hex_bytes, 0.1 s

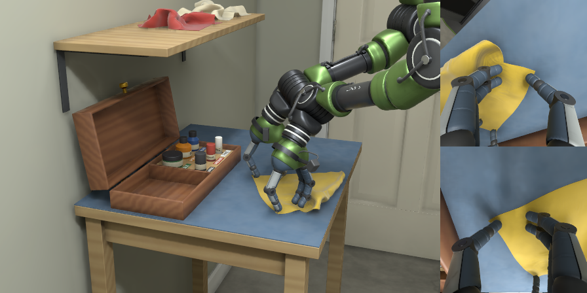R 121 542 1336, 2 100 -1, 98 -2 -21, 39, tips 0 -29 145, 12 28 147, -12 27 147. L 155 541 1153, 1 100 1, -86 2 -50, 39, tips 0 29 145, 12 -27 147, -12 -27 147. Base. Camera 559, 0 33 94, 100 0 0

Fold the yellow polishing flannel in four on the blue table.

800800800800800800CCE8007DE7F680083F8018008008007FF80180C800800800CE1800800800800800800800800800800800800
